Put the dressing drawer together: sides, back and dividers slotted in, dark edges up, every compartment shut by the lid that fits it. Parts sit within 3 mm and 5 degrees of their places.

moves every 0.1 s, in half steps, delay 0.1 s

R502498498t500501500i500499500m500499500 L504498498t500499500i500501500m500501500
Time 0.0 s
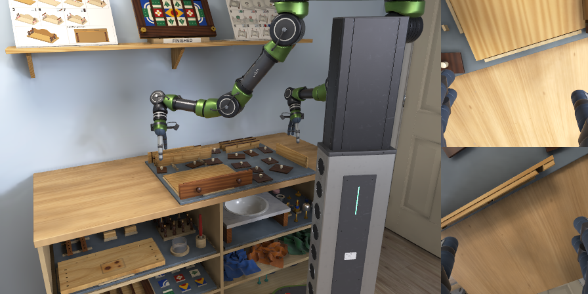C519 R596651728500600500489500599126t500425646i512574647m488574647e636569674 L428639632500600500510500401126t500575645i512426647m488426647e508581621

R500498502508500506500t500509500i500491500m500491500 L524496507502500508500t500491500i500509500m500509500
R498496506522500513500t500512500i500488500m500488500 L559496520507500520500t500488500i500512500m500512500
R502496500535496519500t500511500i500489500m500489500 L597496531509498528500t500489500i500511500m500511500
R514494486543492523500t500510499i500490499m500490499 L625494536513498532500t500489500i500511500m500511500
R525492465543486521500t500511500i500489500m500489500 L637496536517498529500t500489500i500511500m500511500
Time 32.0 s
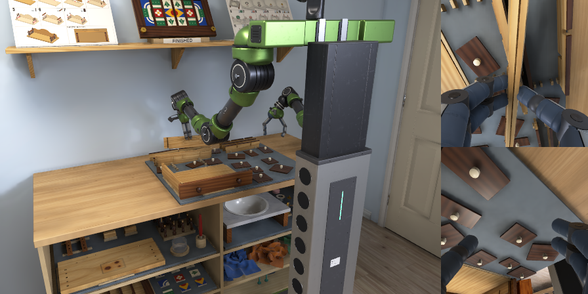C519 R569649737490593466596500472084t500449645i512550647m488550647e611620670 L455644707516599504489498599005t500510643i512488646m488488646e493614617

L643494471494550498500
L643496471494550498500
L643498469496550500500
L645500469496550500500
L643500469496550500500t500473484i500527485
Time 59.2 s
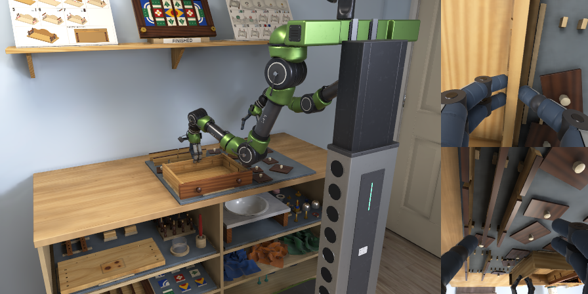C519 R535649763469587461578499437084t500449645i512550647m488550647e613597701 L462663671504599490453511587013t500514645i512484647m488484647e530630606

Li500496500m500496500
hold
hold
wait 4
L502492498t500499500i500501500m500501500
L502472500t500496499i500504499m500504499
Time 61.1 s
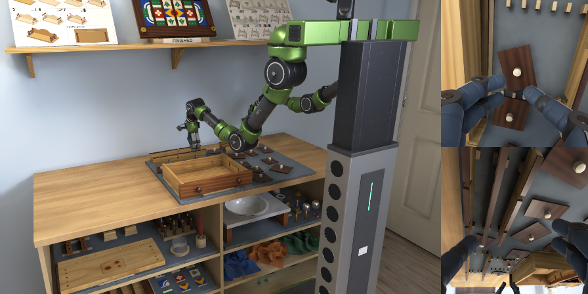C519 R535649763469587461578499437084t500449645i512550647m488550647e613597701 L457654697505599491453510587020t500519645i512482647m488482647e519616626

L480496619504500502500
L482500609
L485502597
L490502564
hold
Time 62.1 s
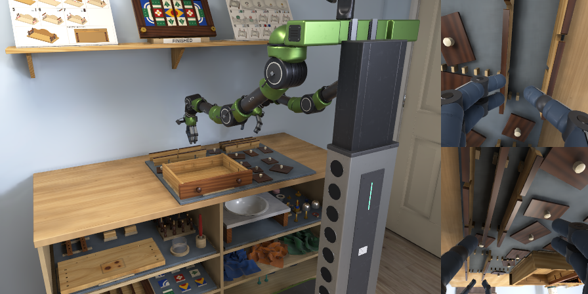C519 R535649763469587461578499437084t500449645i512550647m488550647e613597700 L452654723504600492453509588020t500519645i512482647m488482647e511598643

hold
B500498500
B502490500
B503479500
B505466500
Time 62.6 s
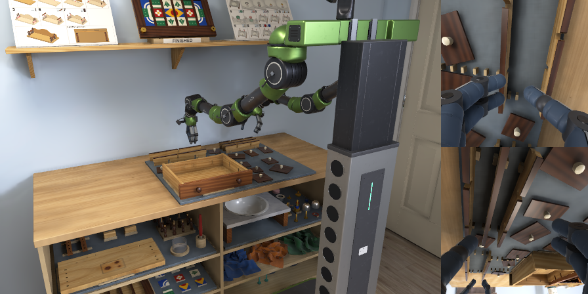C519 R536649764470587461578499437084t500449645i512550647m488550647e616597703 L453655724504600493453509588020t500519645i512482647m488482647e514598645

B506456500
B508447499
B509440499
B510435499
B510433500
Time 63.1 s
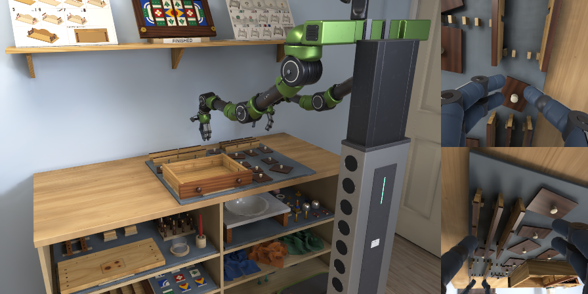C519 R561649783469587461578499437084t500449645i512550647m488550647e639597720 L478654743504600492453509588020t500519645i512482647m488482647e537598663

B509433500
B509435500
B509439499
B508444499
B507452499
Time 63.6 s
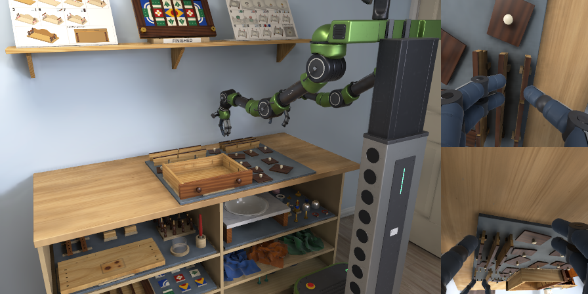C519 R586649802469587461578499437084t500449645i512550647m488550647e666597741 L503654762504600492453509588020t500519645i512482647m488482647e564598683

B506461500
B504472500
L496500492 B502484500
hold
hold
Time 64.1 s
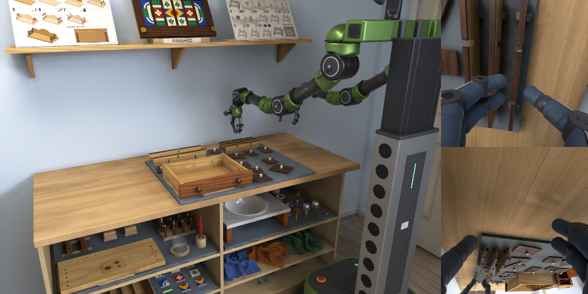C519 R599649812469586460578499437084t500449645i512550647m488550647e676598748 L516654772504600492453509588020t500519645i512482647m488482647e574598691

hold
hold
hold
hold
hold
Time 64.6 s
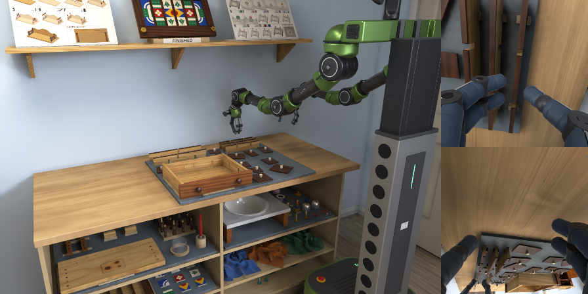C519 R598649811469587461578499437084t500449645i512550647m488550647e676597748 L515655771504600492453509588020t500519645i512482647m488482647e574598691

hold
hold
L502534496
L502566498t500496500i500504500m500504500
L504582498t500495500i500505500m500505500
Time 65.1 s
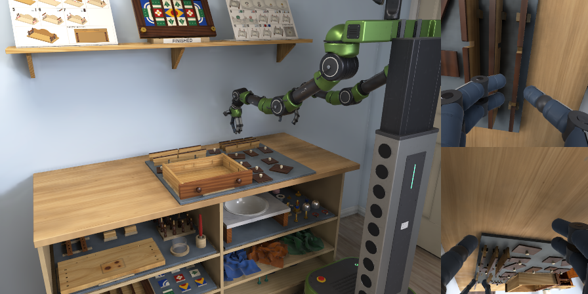C519 R598649811469587461578499437084t500449645i512550647m488550647e676597748 L515657771504600492453509588020t500519645i512482647m488482647e574597691

L502570498t500495500i500505500m500505500
L502544496t500495500i500505500m500505500
L502520496t500495500i500505500m500505500
Lt500495500i500505500m500505500
Lt500495500i500505500m500506500
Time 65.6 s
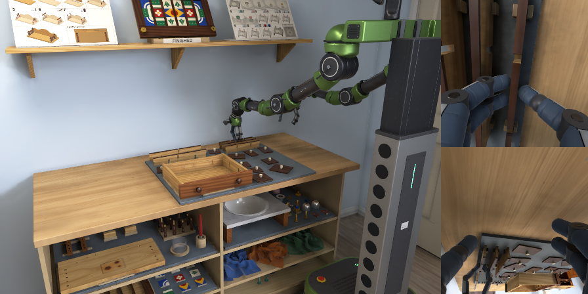C519 R598649811469587461578499437084t500449645i512550647m488550647e676597748 L515669771504600492453509588006t500512646i512489647m488489647e573595692

Lt500494497i500505498m500505498
L504492496t500482490i500514493m500515493
L504466496t500471481i500523487m500523487
L504434496500502500500t500469479i500525485m500525485
L504416494500510500500t500470480i500526486m500526485
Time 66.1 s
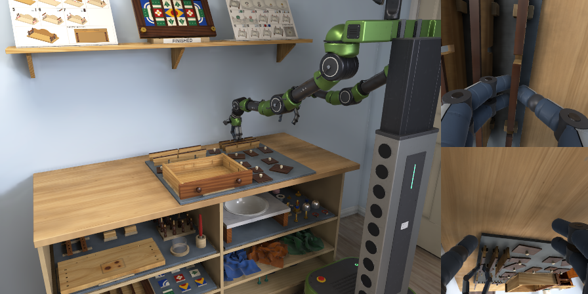C519 R598649811469587461578499437084t500449645i512550647m488550647e676597748 L515666771504600492453509588002t500509644i512490646m488490647e574597691

L508416492500518500500t500471481
L510438488500526500500
L512458486500534500500
L511476484500540500500
L511486482500546500500
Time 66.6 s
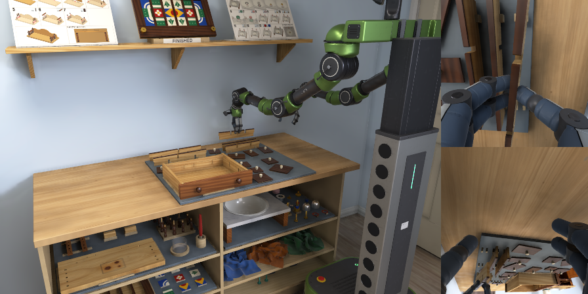C519 R598649811469587461578499437084t500449645i512550647m488550647e676597748 L516653770502600492467509594001t500509644i512490646m488490646e574600689

L513490480500548500500
L513490480500550500500
L513490480500550500500
L513490480500550498500
L513492480500550498500
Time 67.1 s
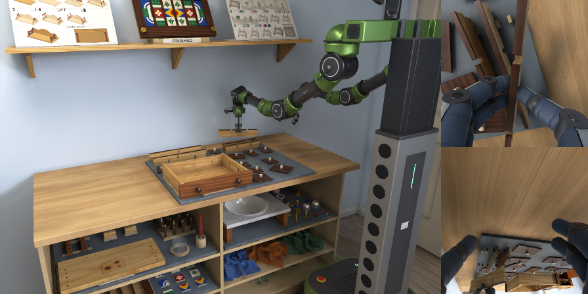C519 R598649811469587461578499437084t500449645i512550647m488550647e676597748 L518651766499600491501509600001t500509644i512490646m488490646e574602686

L513492480500552500500
L515492477500552500500
L515490477500552500500
L515490477500550500500
L513490480500550500500
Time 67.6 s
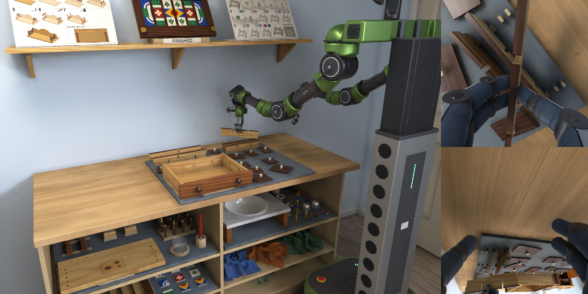C519 R598649811469587461578499437084t500449645i512550647m488550647e676597748 L521650762496600492537509593001t500509644i512490646m488490646e573603685

L513492480500550498500
L513492480500550498500
L513492480500550500500
L513492480500548500500
L513496480498548500500t500472482i500526485
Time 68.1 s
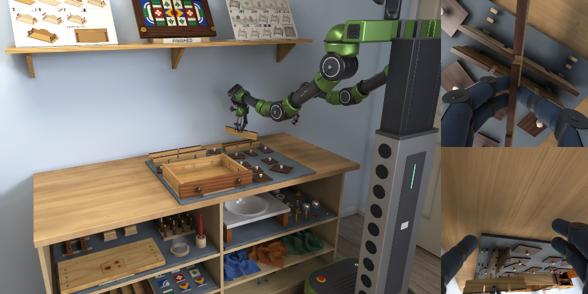C519 R598649811469587461578499437084t500449645i512550647m488550647e676597748 L523649758494600494569509571001t500509644i512490646m488490646e572603684

L513498482498546500500
L513500482500542500500
L511502484500536500500
L510502488500524498500
hold
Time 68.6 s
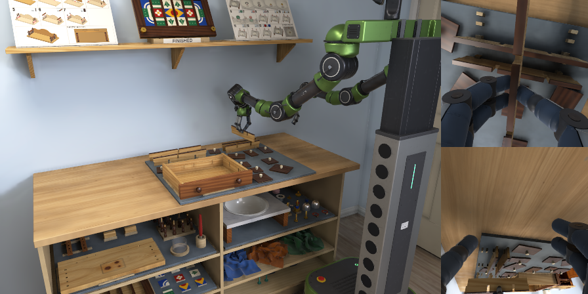C519 R598649811469587461578499437084t500449645i512550647m488550647e676597748 L525649755492600496587509549001t500509644i512490646m488490646e572603684

hold
L502496498500502500500
hold
hold
hold
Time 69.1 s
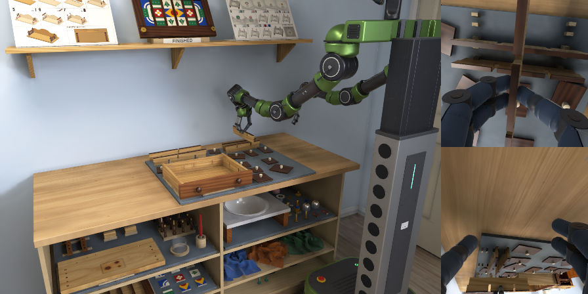C519 R598649811469587461578499437084t500449645i512550647m488550647e676597748 L525649754493600496588508547001t500509644i512490646m488490646e572602684

hold
hold
L504498500
hold
Lt500472483m500527484
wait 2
B499501500
B496506500
B492513500
